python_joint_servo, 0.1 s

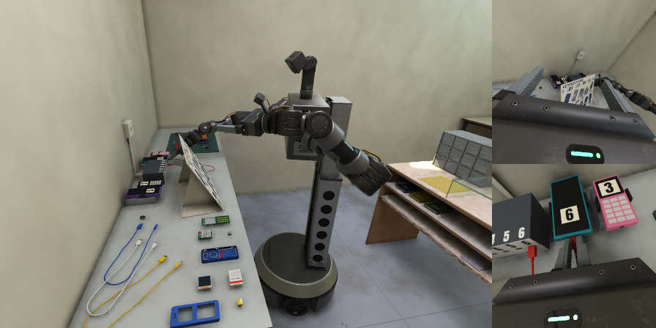R joints 71 7 -74 37 -28 -20 -102, 849 -103 56, 73 23 -64, 29 -96 0, 11. L joints 109 120 -64 126 -40 27 -65, 353 519 481, 91 -41 -11, -38 -90 20, 110. Torso joints 725. Base. Camera 213 1333 696, 9 -91 -41, -99 -11 2
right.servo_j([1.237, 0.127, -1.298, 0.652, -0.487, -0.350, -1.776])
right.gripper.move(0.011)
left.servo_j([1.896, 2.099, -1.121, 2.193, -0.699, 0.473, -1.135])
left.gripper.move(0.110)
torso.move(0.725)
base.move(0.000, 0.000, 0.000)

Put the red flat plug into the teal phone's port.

right.servo_j([1.236, 0.145, -1.293, 0.694, -0.508, -0.373, -1.761])
right.gripper.move(0.000)
left.servo_j([1.897, 2.104, -1.116, 2.196, -0.701, 0.476, -1.132])
